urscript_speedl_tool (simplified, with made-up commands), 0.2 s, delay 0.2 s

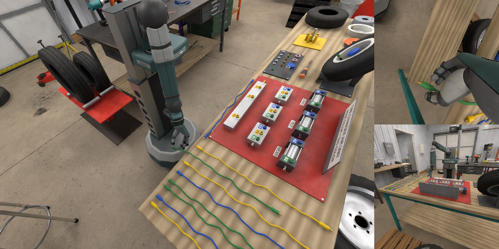R -119 761 464, -45 67 -59, 79 61 10, 27, tips 15 26 124, 24 68 125, 7 68 125. Base. Camera 1570, -7 78 62, 100 8 0

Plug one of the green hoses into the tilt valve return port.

speedl(in_tool([0.000, 0.001, 0.002, 0.00, 0.00, 0.00]), a=5)
rq_move(183)
set_thumb([0.000, 0.000, 0.000])
set_index([0.000, 0.000, 0.000])
set_middle([0.000, 0.000, 0.000])
set_base([0.000, 0.000, 0.00])
